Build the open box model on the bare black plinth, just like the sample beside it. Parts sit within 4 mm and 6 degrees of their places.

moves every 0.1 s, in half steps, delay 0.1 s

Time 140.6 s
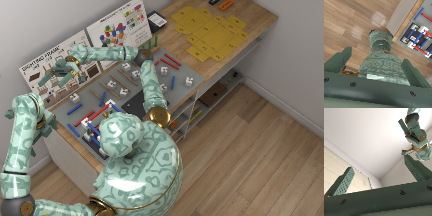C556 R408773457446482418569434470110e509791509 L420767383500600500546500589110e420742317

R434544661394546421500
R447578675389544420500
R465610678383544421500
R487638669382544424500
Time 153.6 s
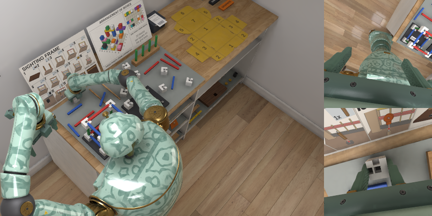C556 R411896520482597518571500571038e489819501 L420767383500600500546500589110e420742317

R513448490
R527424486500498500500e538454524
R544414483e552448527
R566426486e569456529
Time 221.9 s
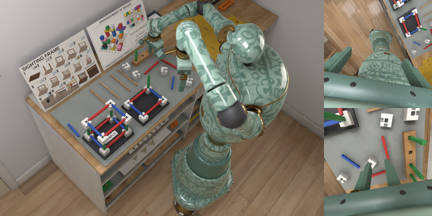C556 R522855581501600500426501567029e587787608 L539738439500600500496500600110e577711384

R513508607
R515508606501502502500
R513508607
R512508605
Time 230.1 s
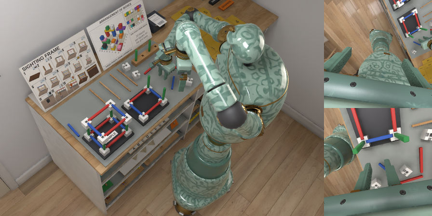C556 R534853540500600499426501567029e576795601 L539737440500600500496500600110e577711385

R478506602
R477506605503502501500
R478508607
R479508604
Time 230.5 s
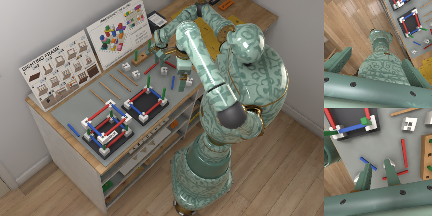C556 R529855563500600500427500568029e586788607 L539737439500600500496500600110e577711385

R478506602500500500500
R479508604
R479508604
R478506602501502502500
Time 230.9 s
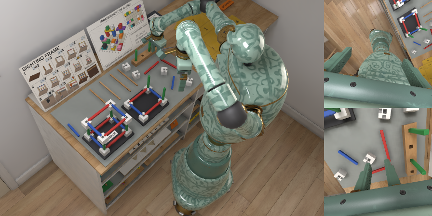C556 R524857586501600500427501568029e590785609 L539737439500600500496500600110e577711385

R479508601
R478510602
R479512597
R484524570
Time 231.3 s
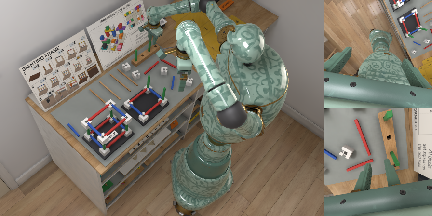C556 R519859609500600499427501569029e588787608 L539737439500600500496500600110e577711385

R491534543
R497524518
hold
hold
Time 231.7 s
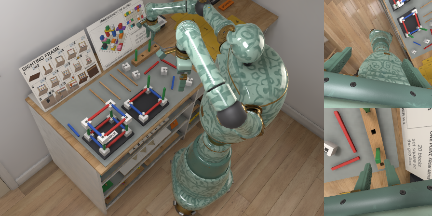C556 R517864618500600500427500569029e585790607 L539738440500600500496500600110e577711385

hold
hold
R500518500
R500538500
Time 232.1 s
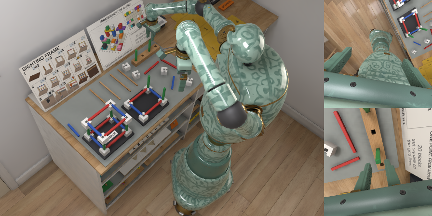C556 R517865618500600500427500569029e585790606 L539737439500600500496500600110e577711385

R500552500
R501560497
R501556497
R502544499
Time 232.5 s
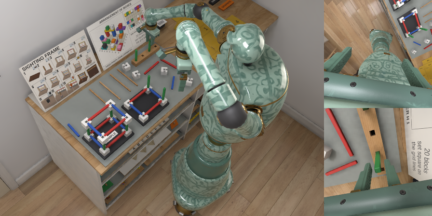C556 R517877617500600500427500568029e582797604 L539737439500600500496500600110e577711385

R500522500
hold
hold
R503498501500500500472
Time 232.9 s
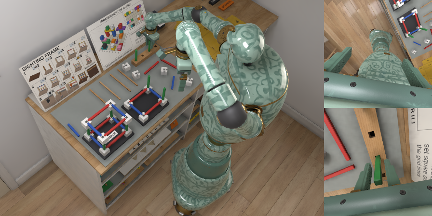C556 R517881617500600500427500568029e582798603 L539737439500600500496500600110e577711385

hold
R500500500
hold
R499496498
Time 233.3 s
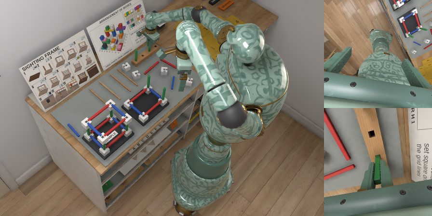C556 R517881618500600500427500568012e582798603 L539737439500600500496500600110e577711385

R500482500
R500464500
R500444493
R496432481
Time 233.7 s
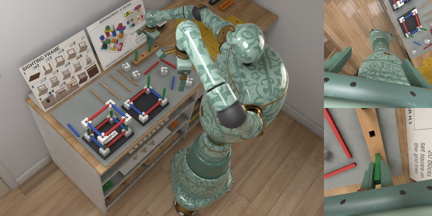C556 R517874617500600500427500569012e584794605 L539737440500600500496500600110e577711385

R486442450
R479458419
R474476403500498500500
R474490399
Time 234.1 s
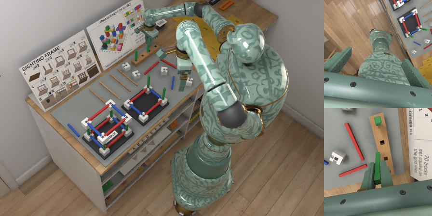C556 R513864602500600501427499568012e583792605 L539738439500600500496500600110e577711385

R475494396
R473494397
R473496397
R473496397499498498500
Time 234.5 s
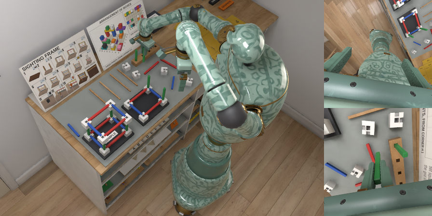C556 R507863578500600500427500568012e575797600 L539737439500600500496500600110e577711385

R474496399
R473496397
R475496396
R475494396
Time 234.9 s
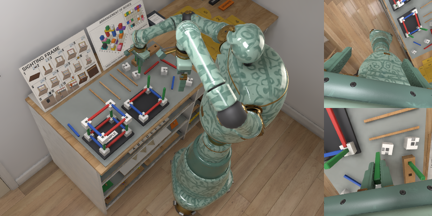C556 R501862556501600500426500567012e563801591 L539737439500600500496500600110e577711385

R473494397
R474496399498498501500
R474496399
R474494399
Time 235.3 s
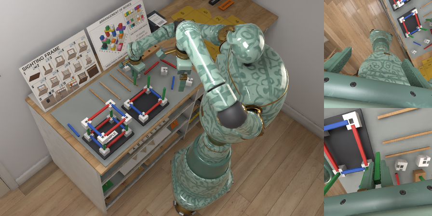C556 R495862533500600500426500567012e552804577 L539738439500600500496500600110e577711385

R475496396
R477502404
R483514429
R490526457
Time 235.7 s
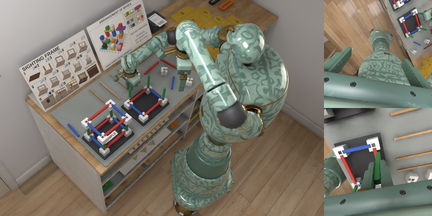C556 R490863513501600500426500567012e543805561 L539738439500600500496500600110e577711385

R496520481
R500506496
hold
hold
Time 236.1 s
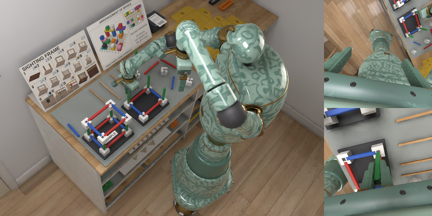C556 R489865510500600500426500567012e543807559 L539737439500600500496500600110e577711385

R500508500
R498514501501498502500
R501516502
R503514501500500500500
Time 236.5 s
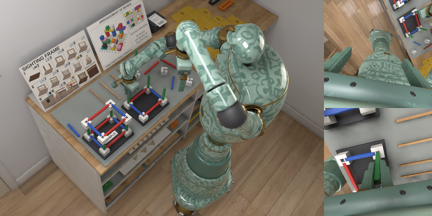C556 R489868511499600500425500566012e543808558 L539738439500600500496500600110e577711385

R500516500
R500518500
R500520500
R500518500
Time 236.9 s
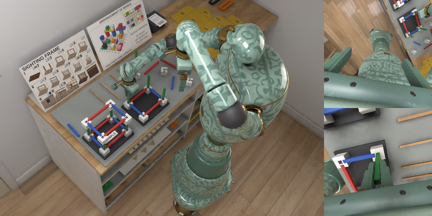C556 R489872510500600500425500566012e544809557 L539738439500600500496500600110e577711385

hold
hold
hold
hold
R501502502500500500517
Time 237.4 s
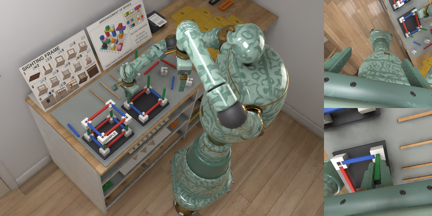C556 R489873511500600500425500566012e544810557 L539737439500600500496500600110e577711385

hold
hold
hold
R502484499
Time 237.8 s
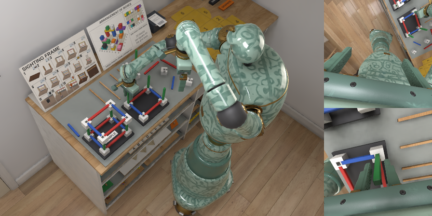C556 R489873511500600500425500566029e544810557 L539738439500600500496500600110e577711385

R501460497
R499434503
R501414509
R503420533
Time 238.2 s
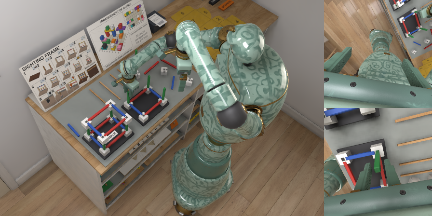C556 R489860511499600500425500566029e543804560 L539738439500600500496500600110e577711385

R507450570502502499500
R510478594
R509494604499502498500
R509504604
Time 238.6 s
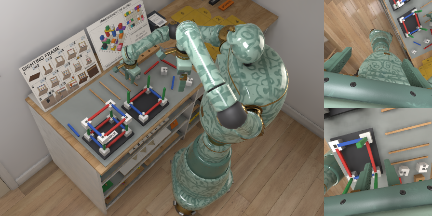C556 R491853530500600500426500567029e548800574 L539738439500600500496500600110e577711385

R510508602
R510510602502502499500
R511510603502504499500
R509508604
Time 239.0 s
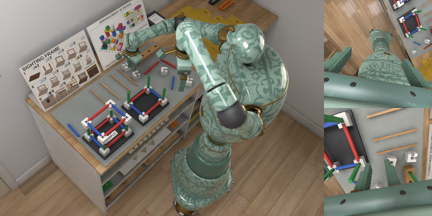C556 R493855553501600500427500568029e557799586 L539738439500600500496500600110e577711385

R511508603500502500500
R509508604
R510510602500502500500
R510510602
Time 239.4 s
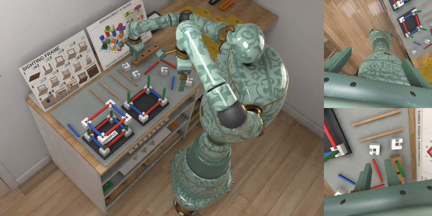C556 R494858576501600500428501569029e564797593 L539737439500600500496500600110e577711385

R510512602502502499500
R508518584502502499500
R505530555500502500500
R503528528
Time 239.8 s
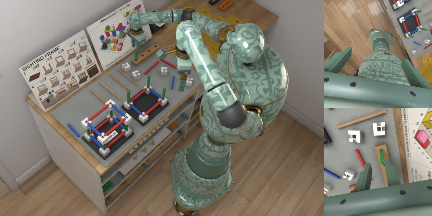C556 R496862594502600499429501570029e567798595 L539737440500600500496500600110e577711385

R501514509
hold
hold
hold
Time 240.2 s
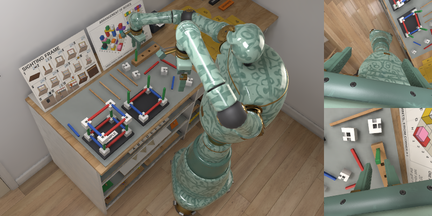C556 R496864595501600500429501570029e567798595 L539737439500600500496500600110e577711385

hold
R503518501500498500500
R504538502500494500500
R503552501
R502558499
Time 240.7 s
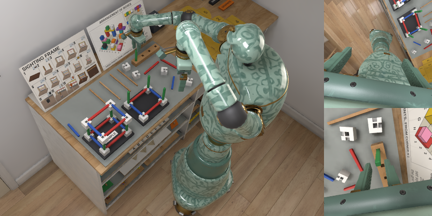C556 R496870596501600500427501569029e566801593 L539737439500600500496500600110e577711385

R502556499
R500542500
R500524500
hold
